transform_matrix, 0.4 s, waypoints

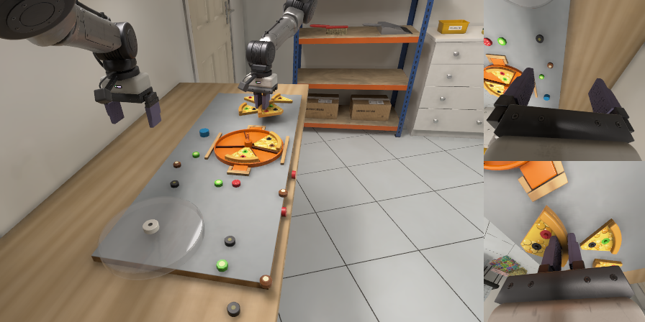R 163 -180 74, 0 0 -100, 98 -19 0, 15. L 375 229 198, 0 0 -100, 100 -3 0, 94. Base. Camera -70 800 495, 26 -80 -54, -96 -27 -6
right matrix: 0.186 0.983 0.001 0.163 0.983 -0.186 0.002 -0.180 0.002 0.001 -1.000 0.074; gripper: 0.015
left matrix: 0.028 1.000 0.004 0.375 1.000 -0.028 -0.003 0.229 -0.003 0.004 -1.000 0.198; gripper: 0.094
base: 0.000 0.000 0.000

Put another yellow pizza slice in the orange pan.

right matrix: 0.436 0.900 0.000 0.222 0.900 -0.436 0.001 -0.050 0.001 -0.001 -1.000 0.078; gripper: 0.007
left matrix: 0.028 1.000 0.004 0.375 1.000 -0.028 -0.002 0.230 -0.002 0.004 -1.000 0.198
